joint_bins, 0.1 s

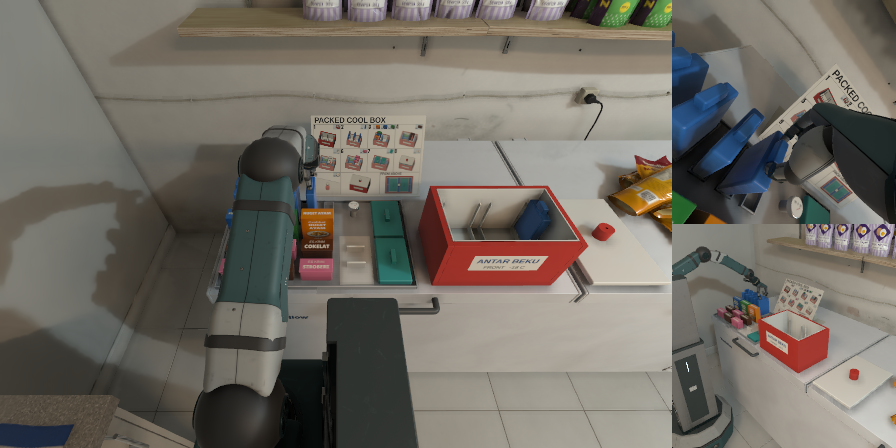R joints 94 57 69 17 -4, 27 -727 165, -4 0 -100, 0 -100 0, 21, tips 15 21 124, 15 71 125, 6 43 73. Torso joints 755. Base. Head -90 48. Camera -60 94 865, 0 -67 -74, -100 0 0

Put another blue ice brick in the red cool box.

128 127 128 128 128 14 128 129 128 128 126 128 128 128 127 128 128 128 128 128 128
